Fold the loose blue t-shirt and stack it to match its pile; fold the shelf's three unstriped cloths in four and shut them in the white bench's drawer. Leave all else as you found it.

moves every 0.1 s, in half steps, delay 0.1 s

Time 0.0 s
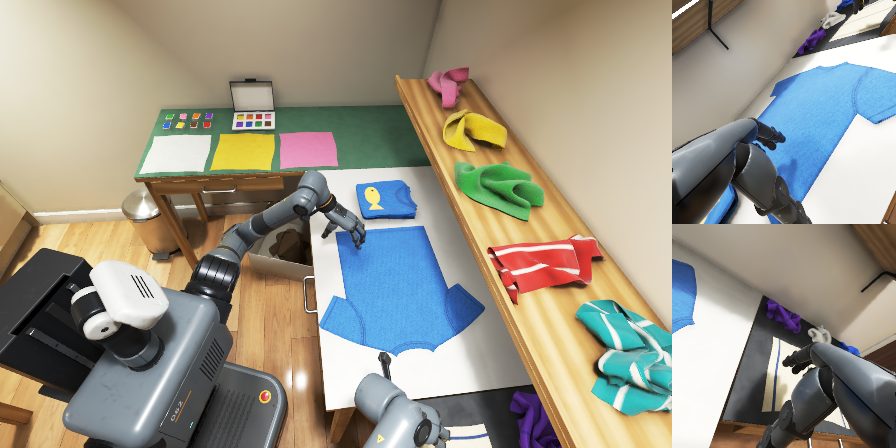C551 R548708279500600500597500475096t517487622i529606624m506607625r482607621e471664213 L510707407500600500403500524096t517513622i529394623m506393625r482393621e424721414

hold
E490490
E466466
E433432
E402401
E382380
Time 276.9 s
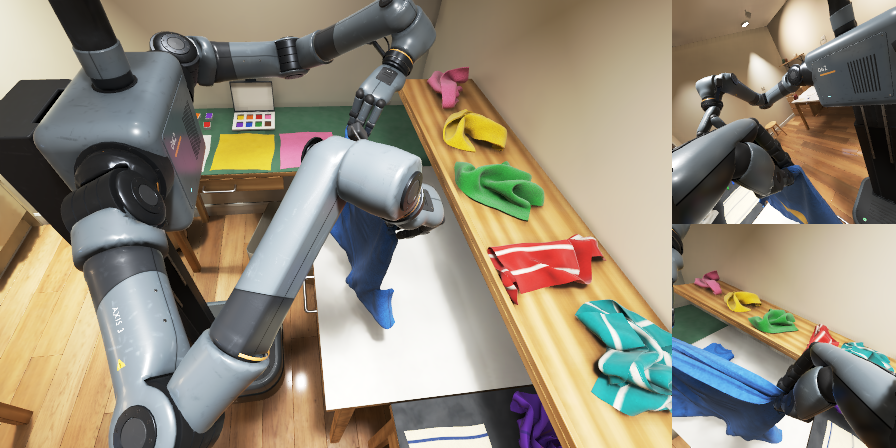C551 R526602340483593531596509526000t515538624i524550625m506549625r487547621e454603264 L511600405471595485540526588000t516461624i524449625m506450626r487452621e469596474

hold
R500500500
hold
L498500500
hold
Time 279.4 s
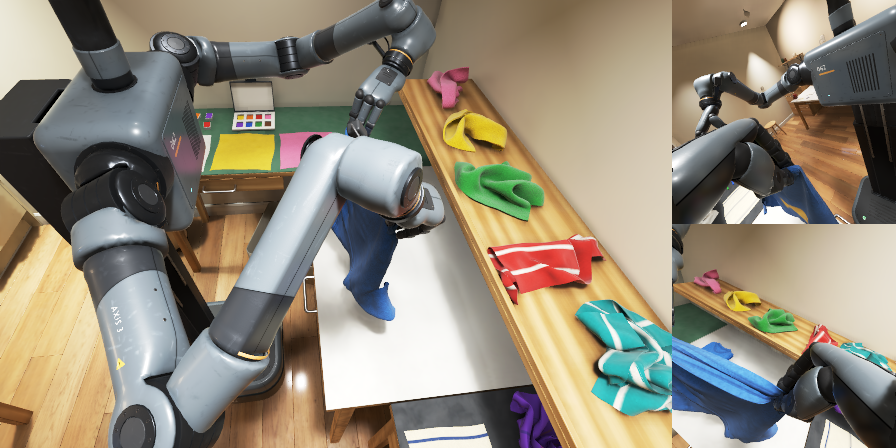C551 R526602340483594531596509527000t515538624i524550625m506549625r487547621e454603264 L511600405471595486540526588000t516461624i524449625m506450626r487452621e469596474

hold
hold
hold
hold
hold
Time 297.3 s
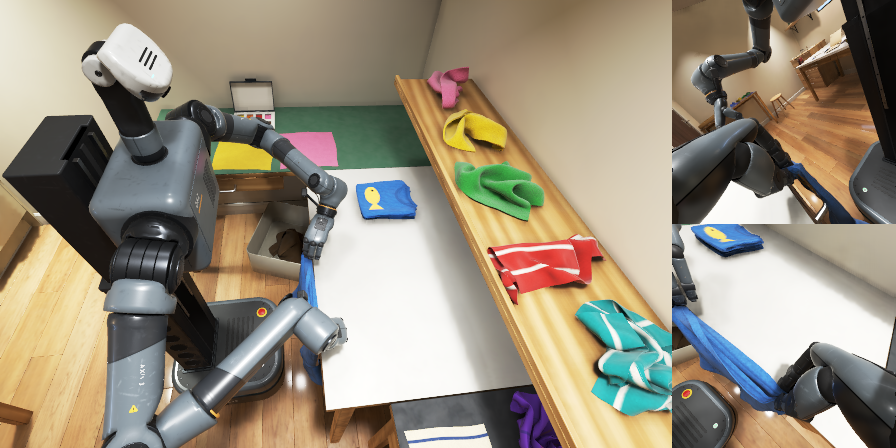C551 R495714332458590512587536533000t515538624i524550625m506549625r487547621e421661263 L486714397487597480524523594000t516461624i524449625m506451625r487452621e436667489

R528510504500508488500 L530512506499498492500
R532508504498508486500 L531510506499498490500
R534506504498508486500 L534506504501498490500
R534506504498508488500 L536504505501498490500
R536504505497506490500 L538504505501496490500
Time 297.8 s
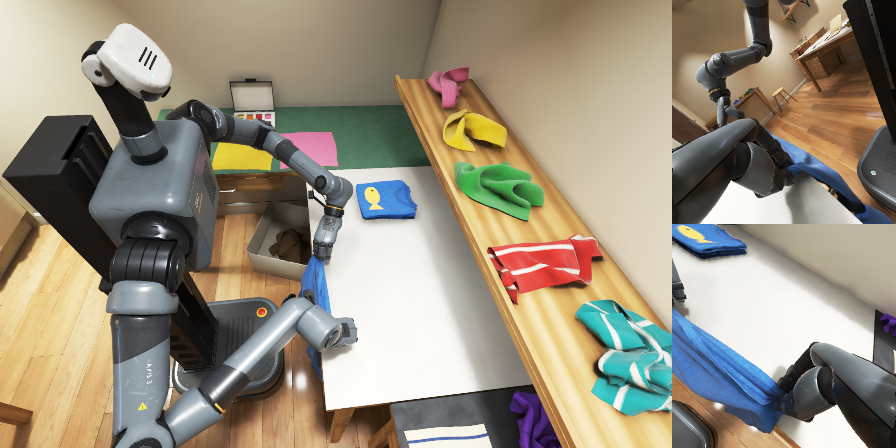C551 R504717333470595513593526525000t515538624i524550625m506549625r487547621e423665265 L495717398496598480524521595000t516461624i524448625m506451625r487452621e439667487

R538502505497504490500 L538504505501494492500
R540502505499504490500 L540502505499494492500
R540502505499504492500 L542502505499494490500
R542502505497504492500 L542502505501494490500
R542502505497504490500 L542502505501494492500
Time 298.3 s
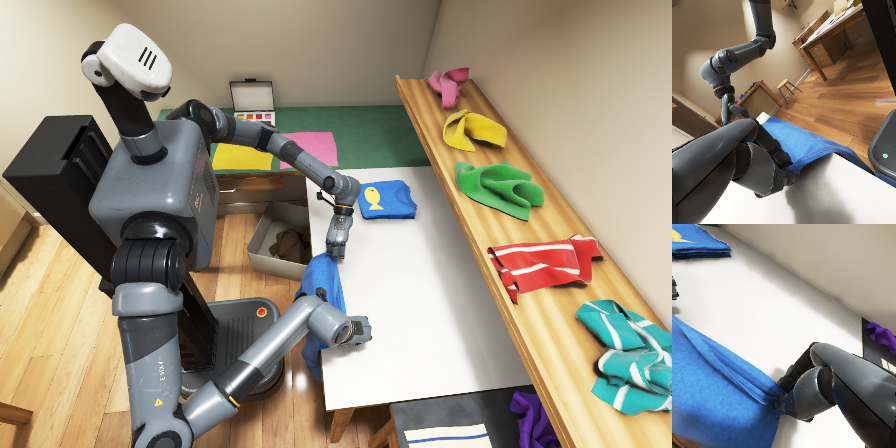C551 R515717334479597512596519521000t515538624i524550625m506549625r487547621e429669269 L507717400505598480520518596000t516461624i524448625m506451625r487452621e442667484

R542502505497504490500 L542502505501496492500
R542500505499504492500 L542502505501496492500
R542502505499504492500 L541502507501494490500
R542502505497504490500 L540502505501494492500
R540500505497504490500 L540502505501496492500
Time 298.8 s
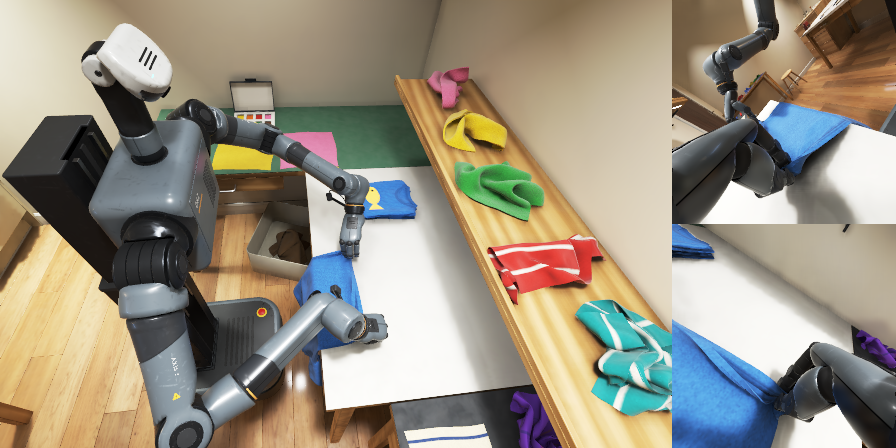C551 R527718336487599511598511518000t515538624i524550625m506549625r487547621e436672273 L518718401512597481517516597000t516461624i524448625m506451625r487452621e446667481

R538500505499504492500 L542500505501496492500
R538500505499502494500 L540500505499496492500
R538500505497502494500 L536500505499496492500
R535500507499504492500 L534500504501496494500
R532500504499504492500 L532500504501496494500e517490492
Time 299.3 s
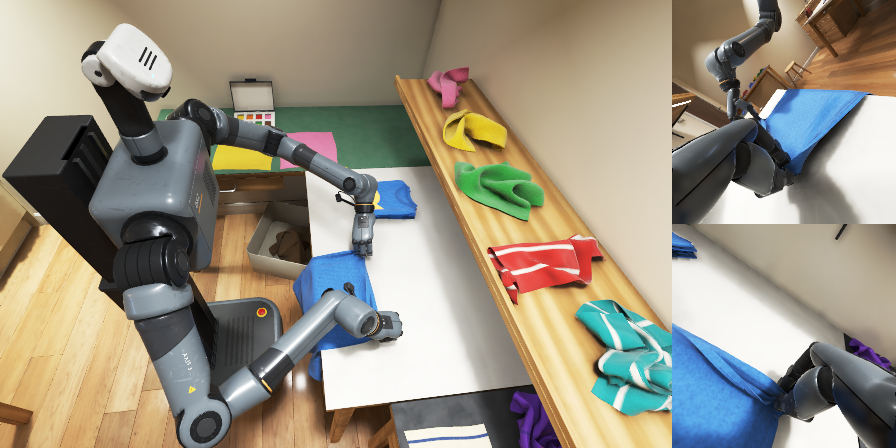C551 R538718338494599510599504515000t515538624i524550625m506549625r487547621e442675278 L529718403519596482514515598000t516461624i524448625m506451625r487452621e450667478

R530500504499502494500 L530500504501496494500
R528500504499502494500 L528500506501496494500
R522500503 L524500503
R512500502 L514500502
L504500501500500498500
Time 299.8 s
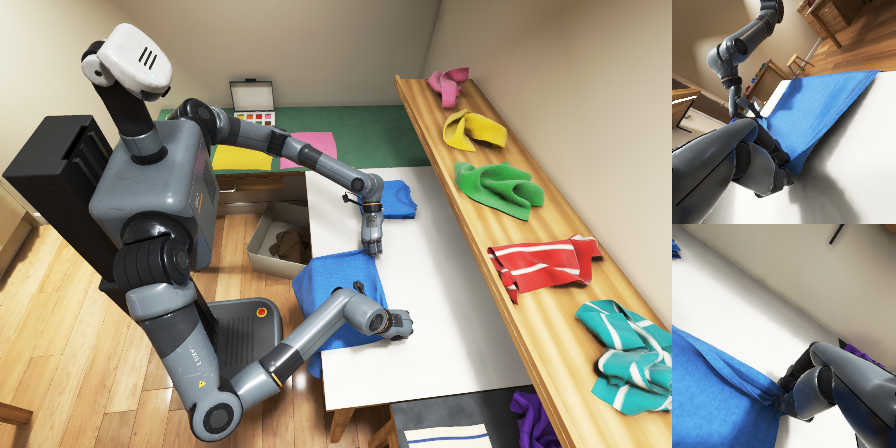C551 R545718339498600509599501513000t515538624i524550625m506549625r487547621e446676281 L536718404523596483513514598000t516461624i524448625m506451625r487452621e453665476

hold
hold
hold
hold
hold
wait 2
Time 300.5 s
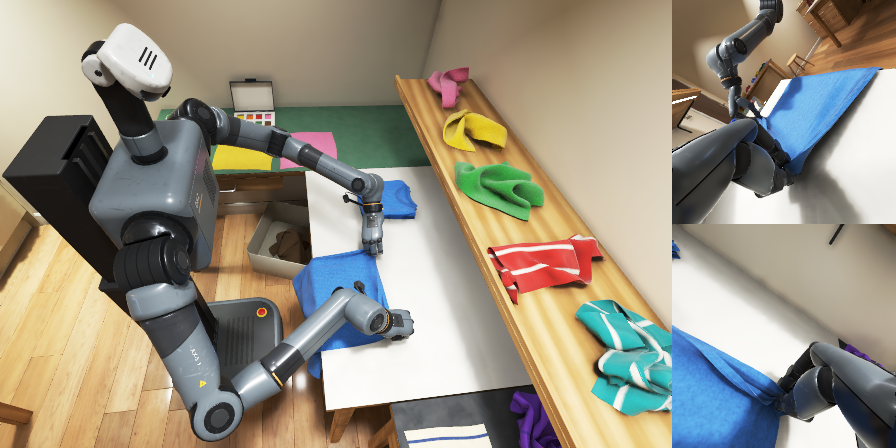C551 R545718338498600509599500513000t515538624i524550625m506549625r487547621e446676281 L536718404524596483513514598000t516461624i524448625m506451625r487452621e453665476

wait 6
R510500501498500498500 L508500501500498498500
R518500502499500496500 L518500502501496496500
R524500503501500494500 L524500503499496494500
R528502502501500492500 L528500504499496494500
R530502502501500492500 L530502504501496492500
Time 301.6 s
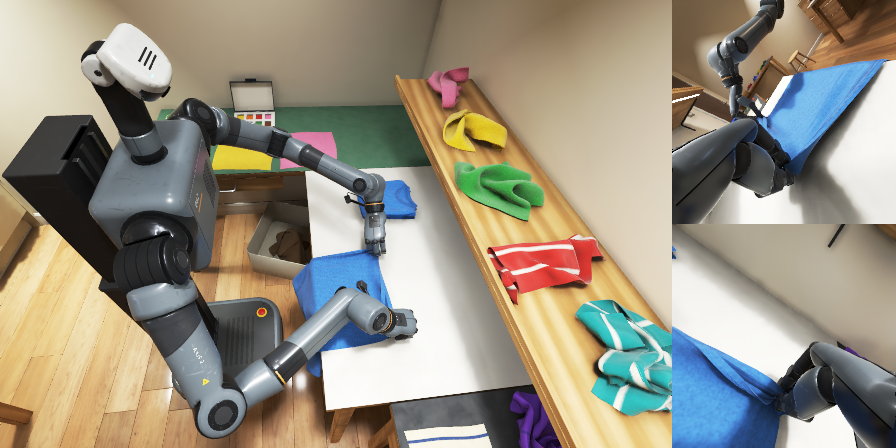C551 R549718339502600509599497513000t515538624i524550625m506549625r487547621e448676283 L540718404527595483511514598000t516461624i524448625m506451625r487452621e454665474

R534500504501500492500 L532502504501494490500
R536500505501500492500 L534502504499494492500
R536502505501500490500 L537500507499494492500
R536502505501500490500 L538500505499494490500
R536502503501500490500 L536500505499492490500
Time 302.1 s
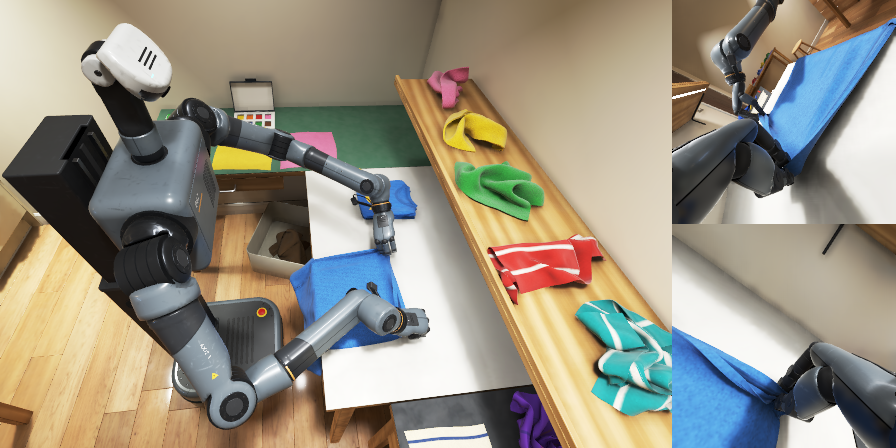C551 R559719340509599510599489513000t515538624i524550625m506549625r487547621e452677287 L550719406535592485507514599000t516461623i524448625m506451625r487452621e457665470

R534500502501502490500 L534500504499492490500
R532502504501502492500 L532502504499494490500
R532500504501500492500 L530502504499496492500
R530500504501500492500 L530500504501496492500
R524502501499500494500 L526500503501496492500
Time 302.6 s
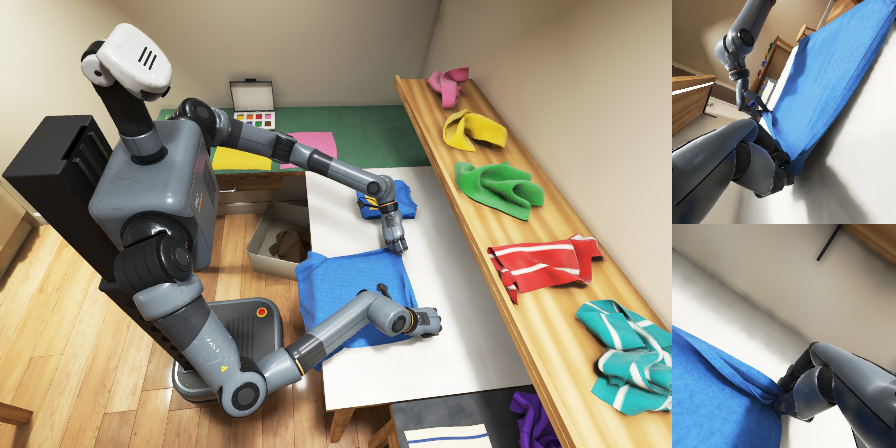C551 R568719341517598511597482513000t515538624i524550625m506549625r487547621e457678292 L559719407544589486502514599000t516461623i524448625m506451625r487452621e460665466

R518500500499500494500 L518502502501496494500
R510500501 L510500501
hold
hold
hold
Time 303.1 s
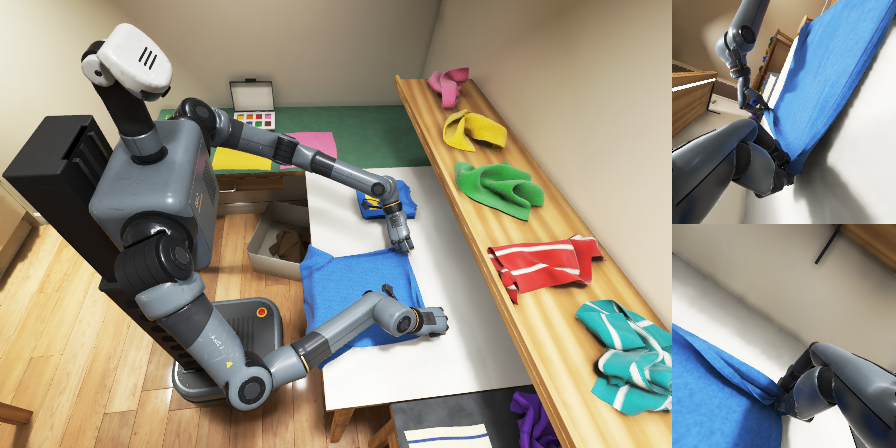C551 R572719342520597511597479513000t515538624i524550625m506549625r487547621e458678293 L563719407547587488501514599000t516461623i524448625m506451625r487452621e460665465

hold
B503500500
B515500500
B530500500
B541500499
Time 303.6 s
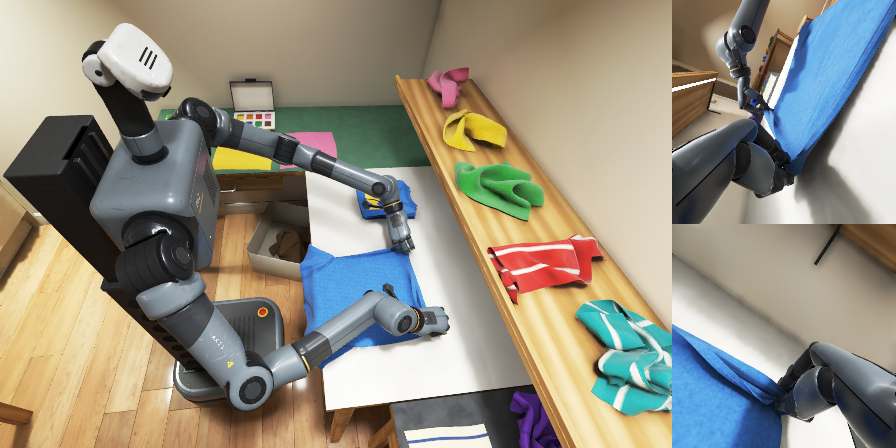C551 R575718342521597511597478513000t515538624i524550625m506549625r487547621e464678294 L566718408548587488501513599000t516461623i524448625m506451625r487452621e467665466

B545500499
B542500499
B531500499
B515500499
hold
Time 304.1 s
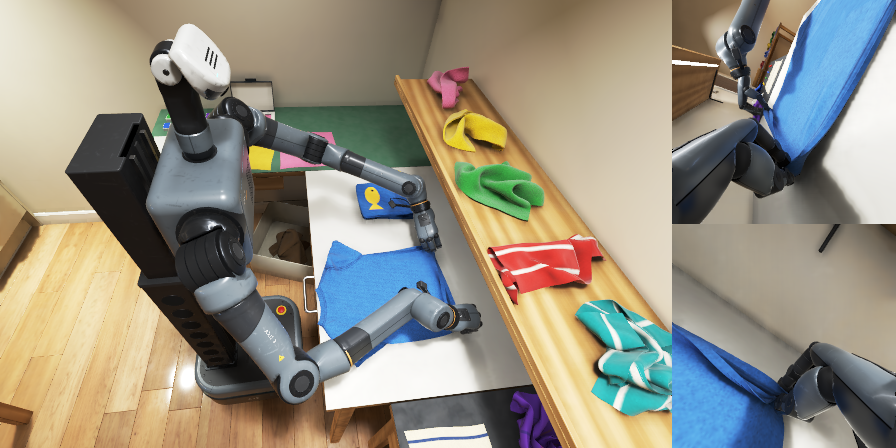C551 R598720345519598511597479513000t515538624i524550625m506549625r487547621e482678297 L589720411546588488501514599000t516461623i524448625m506451625r487452621e485665468

hold
hold
hold
hold
hold
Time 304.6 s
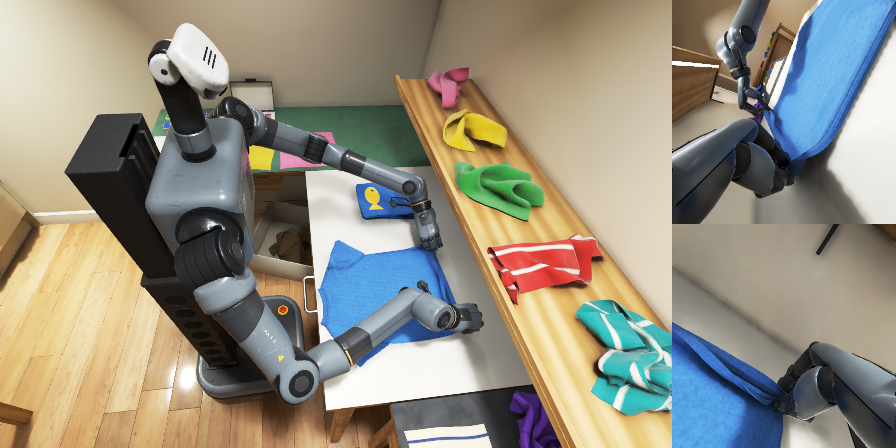C551 R597719345520597511597479512000t515538624i524550625m506549625r487547621e482678297 L588719410547587488501513599000t516461623i524448625m506451625r487452621e485665468

hold
hold
hold
hold
R502502498499500506500 L502500502502500502500
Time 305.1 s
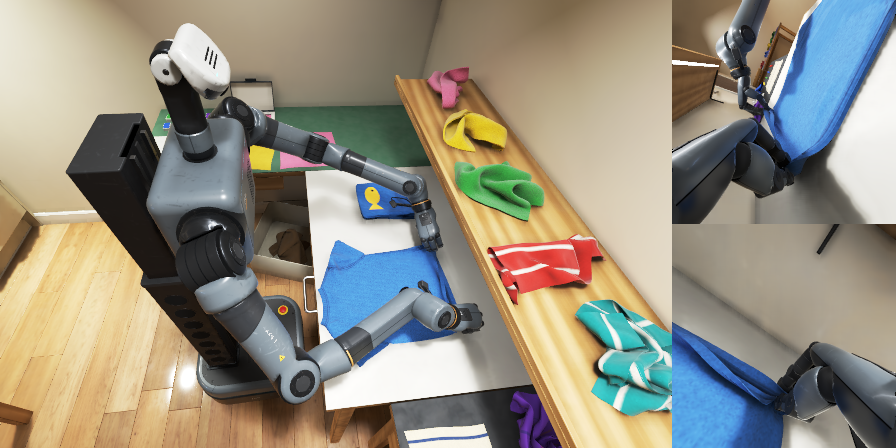C551 R596719345520597511597479513000t515538624i524550625m506549625r487547621e482678297 L587719410547587488501513599000t516461623i524448625m506451625r487452621e485665468

R504502499498500514500 L500500504503500506500
R506500499498500520500 L501500504503500508500
R506502499497500522500 L501502504503502510500
R506504497499500524500 L503502504505502511500
R506504497499500524500 L503500504505500511500
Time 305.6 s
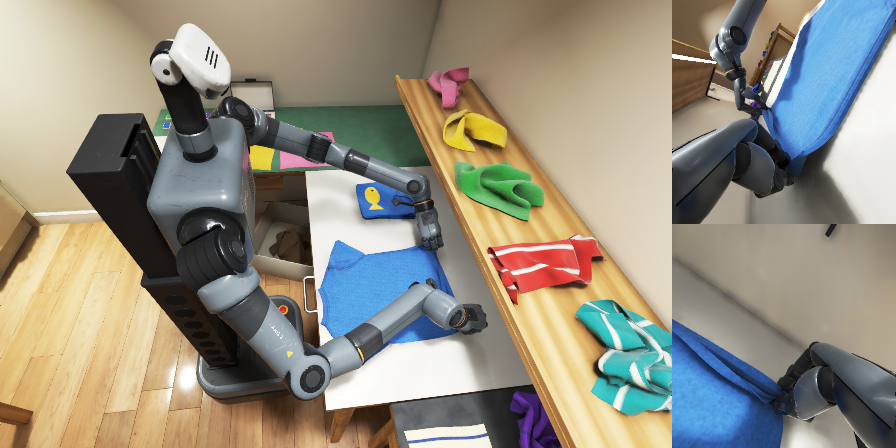C551 R597720344505599509599494513000t515538624i524550625m506549625r487547621e490673299 L588720412540591489501511599000t516461623i524448625m506451625r487452621e488662466

R506502497498498520500 L502500502503500508500
R504502499498498516500 L500500502503500506500
L500500504
L500498502502500502500
hold
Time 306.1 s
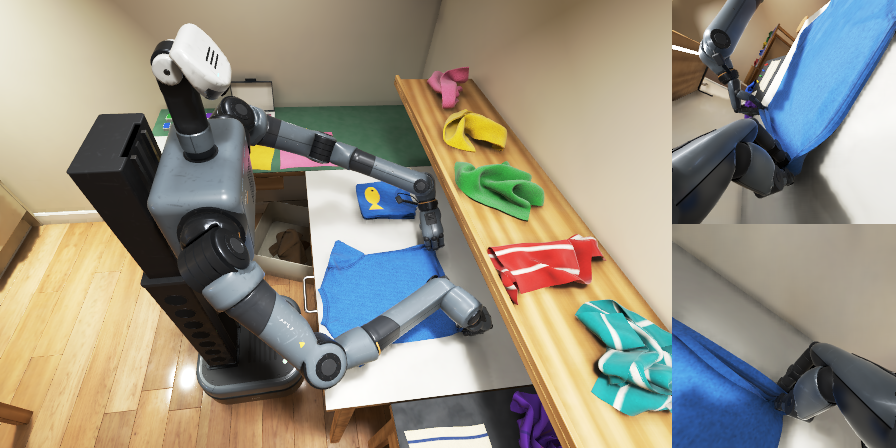C551 R598721344491599508599508514000t515538624i524550625m506549625r487547621e495670302 L588720412535593492500509600000t516461623i524448625m506451625r487452621e491660463

R500498498 L500500500
hold
hold
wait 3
R500500498
hold
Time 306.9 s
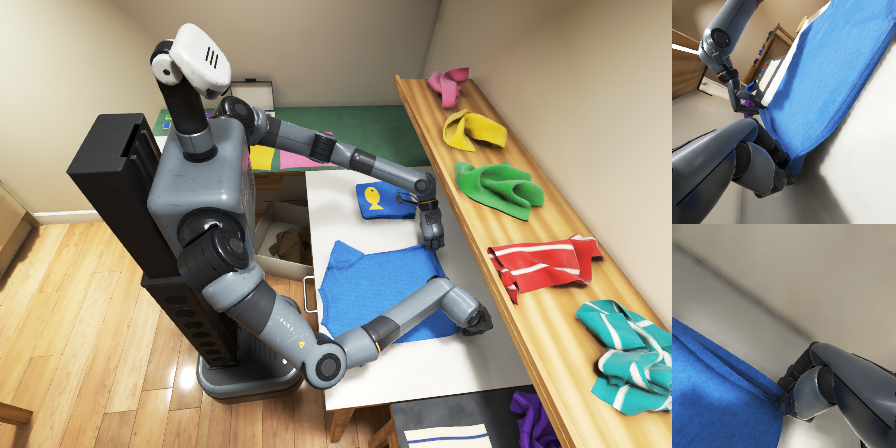C551 R598721343491599508599508513000t515538624i524550625m506549625r487547621e495670302 L588720412534594492500508600000t516461623i524448625m506451625r487452621e491660463

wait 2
Rt507535482i498479489m500490494r500502500 Lt506466483i498520490m500510494r500498501
Rt504517493i500498499m500502498r499511501 Lt503485493i500505497m500498498r499491501
Rt502494499i501512500m500515500r499515500 Lt501508499i501488499m500485500r498479502
Rt502485500i502517500m500518500r498517500 Lt501516501i502483500m500482500r499484500
Rt502481501i502519500m500518500r499511499 Lt501520501i502482499m500482500r499491499
Rt501486501i501512499m500510500r499509500 Lt500513501i501489500m500490500r499494499
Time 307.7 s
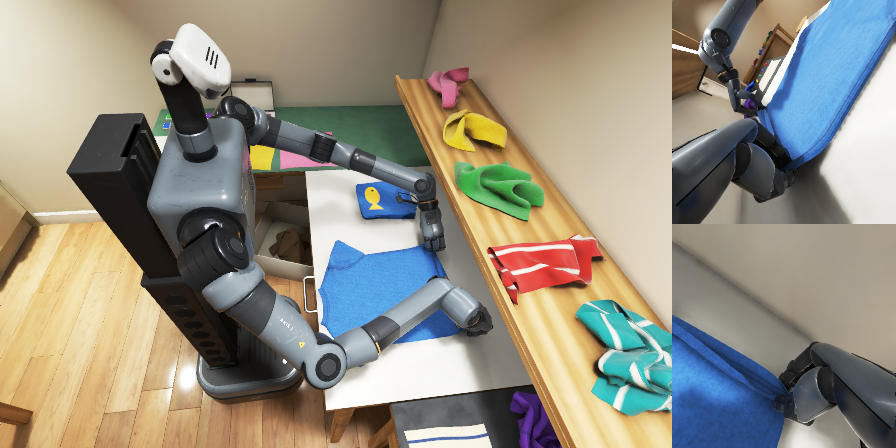C551 R598721343491599508599508513016t517531623i525563625m506564625r486564621e495670302 L588720412534594492500508600017t517469623i525436625m506436625r486435622e491660463

Rt500495500i500504499m500504500 Lt500504500i500497500m500497500
hold
Rt500501500i500499500m500499500
Rt500501500 Li500501500
hold
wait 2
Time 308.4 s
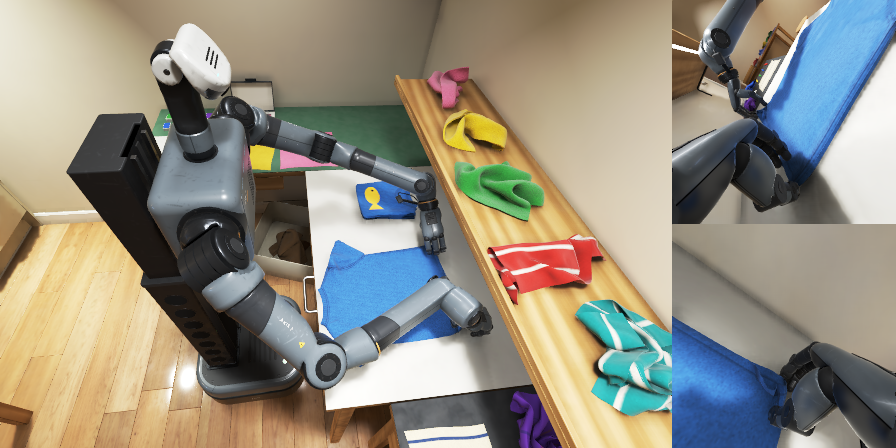C551 R598721343491599508599508513030t517523623i526570624m506570625r485570621e495670302 L588720412534594492500508600030t517477624i526430625m506430625r485430621e491660463

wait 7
R506500503500500498500 L502500502
R510500503501500494500
R512500503501500492500 L504500502498500498500
R514500504501500492500 L503500504
R516500504501500490500 L503500504
R516500504501500490500 L505498505500500498500
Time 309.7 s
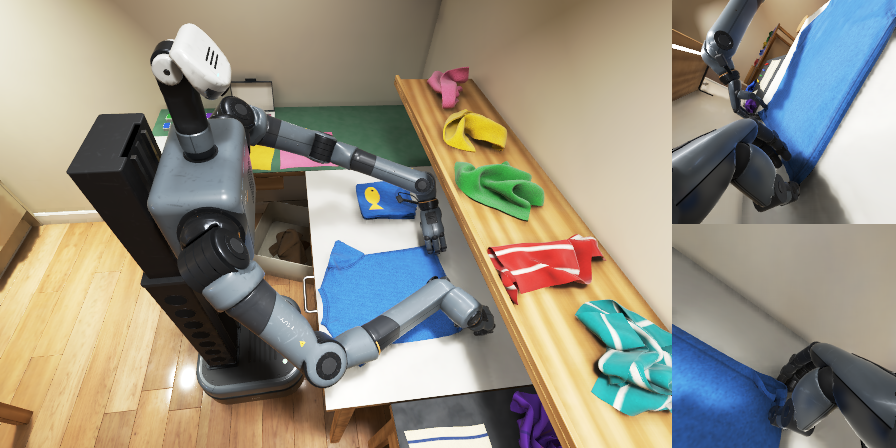C551 R601721344497600509599502514030t517523623i526570624m506570625r485570621e495670303 L589720413535593492500509600030t517477624i526430625m506430625r485430621e491659463

R516502504501502488500 L505500507
R516500504501502488500 L505500509500500498500
R516500502501500488500 L505498509
R516500502502498486500 L507498509498500498500
R516498500504496484500 L507496509499498496500
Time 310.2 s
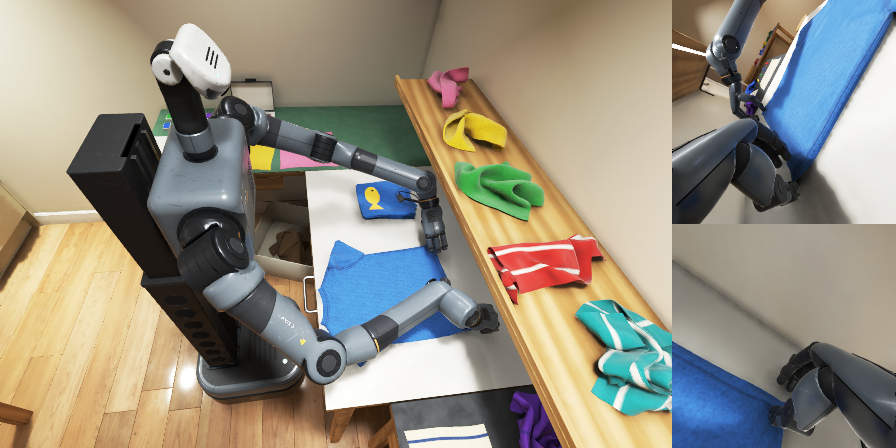C551 R606721345508599510599491513030t517523623i526570624m506570625r485570621e495672304 L590720415537593491501509600030t517477624i526430625m506430625r485430621e492659462

R518494498506492483500 L507492511497498494500
R519486496510486483500 L506482513497496492500
R519480492512482481500 L506474513495494489500
R515472490512480481500 L504468513495494489500
R510472487512478481500 L502468512495494491500
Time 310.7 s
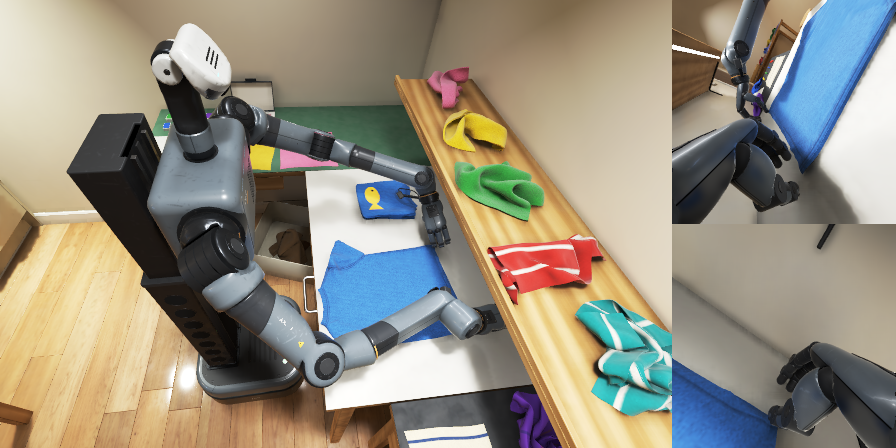C551 R612717345522595520594474523030t517523623i526570624m506570625r485570621e494670301 L592715418544589490498512599030t517477624i526430625m506430625r485430621e488660468

R504472486506474487500 L501470510495496495500
R500474486499470494500 L497476510494496501500
R496474487497468496500 L495478509493498505500
R490476485494468497500 L493478509495498505500
R484476484494468497500e508470485 L491476507495498505500
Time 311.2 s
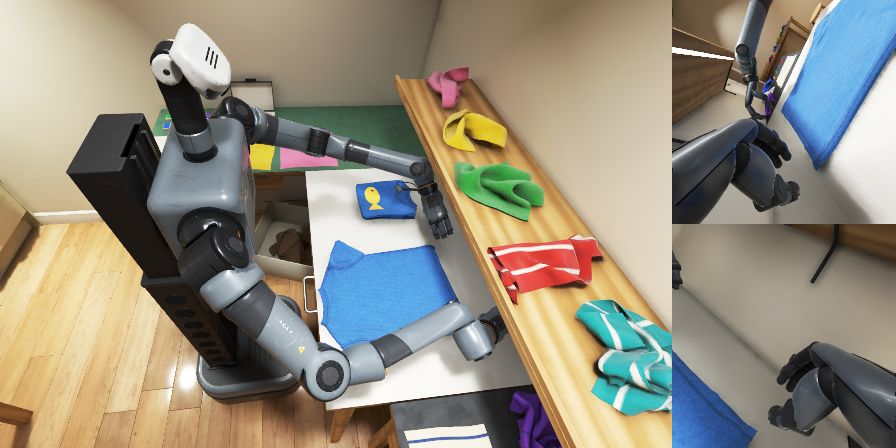C551 R612710341524593529581465546030t517523623i526570624m506570625r485570621e497660293 L592708421545588487494518598030t517477624i526430625m506430625r485430621e486660473

R482474486497468496500 L489478509495498505500
R480476483497470496500 L487478508495498505500
R476478483496470498500 L485482506495498505500
R472478482496470498500 L483484504496498503500
R470480482496472498500 L483484506496498503500
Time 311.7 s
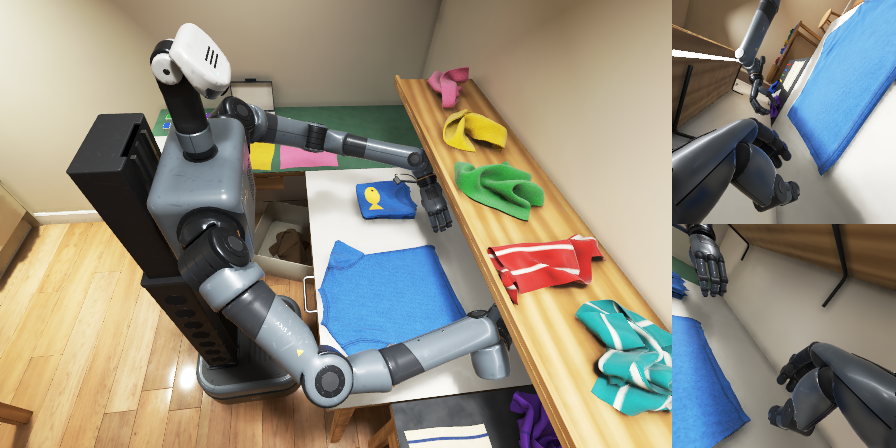C551 R607703337519593531563464569030t517523623i526570624m506570625r485570621e497656290 L588702423541590484491521597030t517477624i526430625m506430625r485430621e483660477

R468482480494474497500 L483484506495498505500
R468482482496476498500 L481486504496498503500
R468484484496478500500 L482488502496498503500e487498521
R470484484496480500500 L484490502496500503500
R472486484498482500500 L483490504498500504500
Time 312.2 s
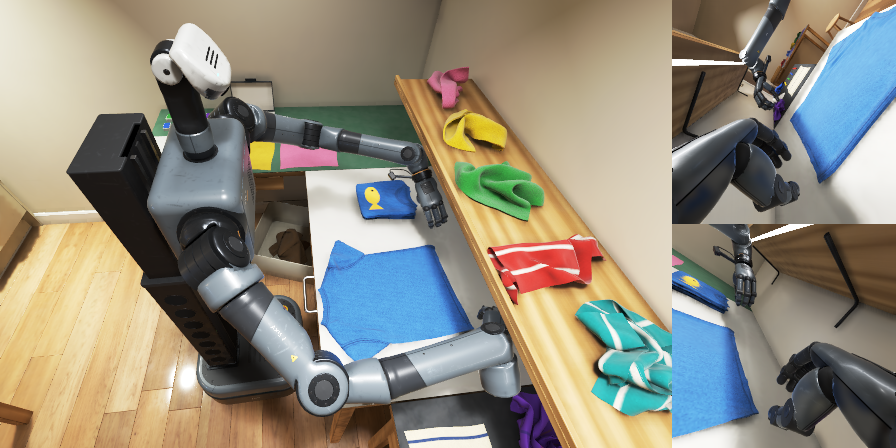C551 R598699332515594531544466583030t517523623i526570624m506570625r485570621e495654286 L583698424539590481488525596030t517477624i526430625m506430625r485430621e480660482

R473488487498484498500 L486492502498498504500
R483494494 L492494501
hold
hold
hold
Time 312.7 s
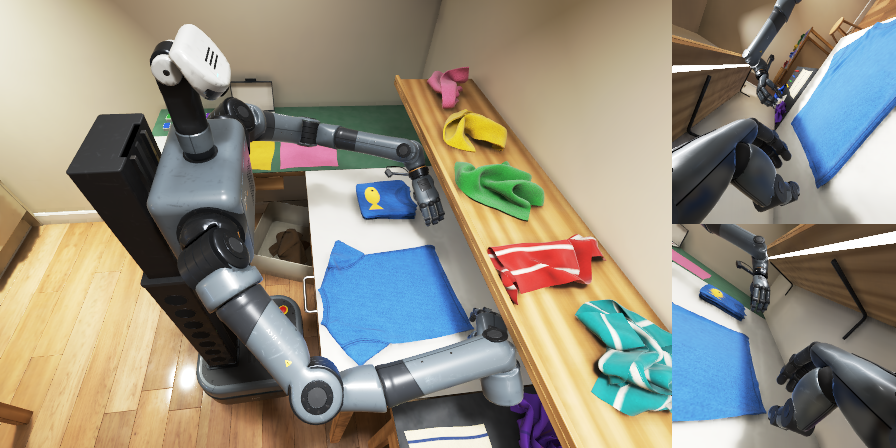C551 R594697330513594531536466587030t517523623i526570624m506570625r485570621e494654285 L581697424537591480487526596030t517477624i526430625m506430625r485430621e478660483

hold
L498500500
R500510498e502502498 L498510500e500510500
R500526500e502520498 L500526500e500526500
R500542500e502538500 L502542500e500540500
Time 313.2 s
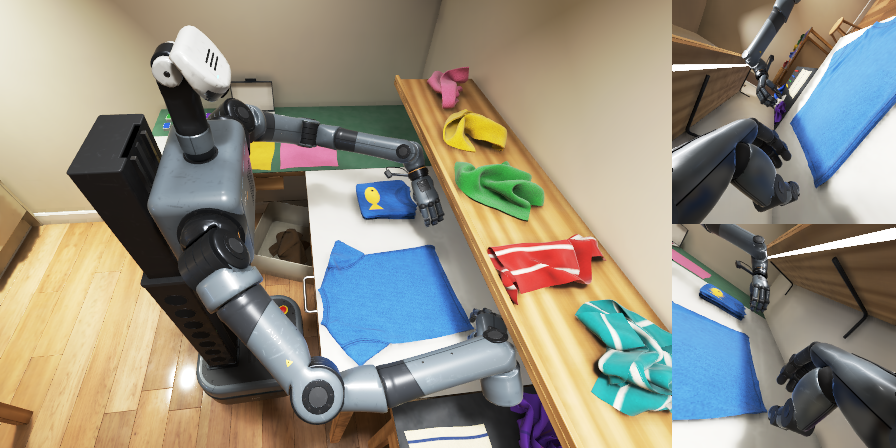C551 R594699330513594531536466587030t517523623i526570624m506570625r485570621e494656285 L581700424537591480487526596030t517477624i526430625m506430625r485430621e478662483

R500550500e502546502 L502548500e500544498
R500550500e501544504 L500548500e498544498
R498540500e502538502 L498542500e500540500
R498528500e500534498 L498530500e500536502
R500512500e500522496 L500512500e501522504
